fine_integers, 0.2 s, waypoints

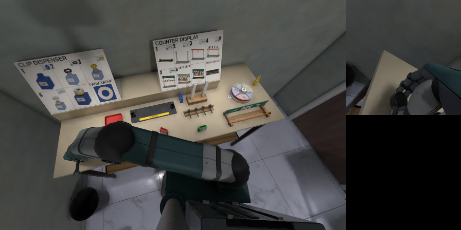R 113 686 42, 0 -1 -100, 10 99 -1, 24, tips 15 26 124, 24 65 125, 6 66 125. Base. Head 2 62. Camera 4 177 804, 47 2 -88, 4 -100 0
11294,68560,4249,-1587,-31362,96,2411,1503,2616,12396,2371,6489,12484,589,6566,12465,0,0,0,415,10808

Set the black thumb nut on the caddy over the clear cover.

12418,65605,8249,-1540,-31391,27,988,1615,3640,12154,2299,6015,12353,570,6107,12302,16,1,11,415,10670
